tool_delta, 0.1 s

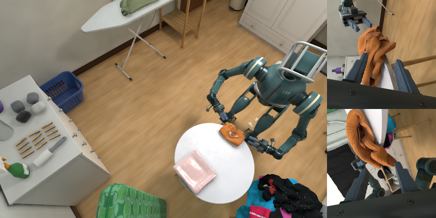R 538 1399 663, 53 35 -77, -10 93 36, 49. L 710 1404 481, -73 30 61, 15 95 -29, 50. Base. Camera 2134, 2 88 47, 100 -2 0

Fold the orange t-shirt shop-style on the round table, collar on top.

R499503497500498518500 L502502500501499506500 B500500500
